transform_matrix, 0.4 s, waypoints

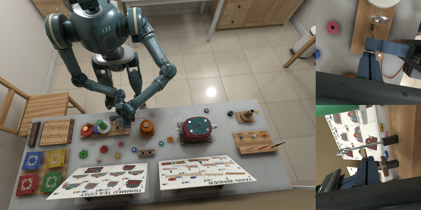R 506 54 79, 100 1 -9, -9 -2 -100, 2. L 507 83 82, 1 -27 -96, -100 1 -1, 2. Base. Camera 869 275 1052, -44 2 -90, 9 100 -2
right matrix: 0.012 -0.089 0.996 0.506 -1.000 -0.016 0.010 0.054 0.015 -0.996 -0.090 0.079; gripper: 0.002
left matrix: -0.013 -1.000 0.010 0.507 -0.964 0.010 -0.267 0.083 0.267 -0.014 -0.964 0.082; gripper: 0.002
base: 0.000 0.000 0.000

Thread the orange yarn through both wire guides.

right matrix: 0.011 -0.089 0.996 0.506 -1.000 -0.016 0.010 0.054 0.015 -0.996 -0.089 0.079; gripper: 0.000
left matrix: -0.011 -1.000 0.002 0.507 -0.964 0.010 -0.267 0.083 0.267 -0.005 -0.964 0.083; gripper: 0.020
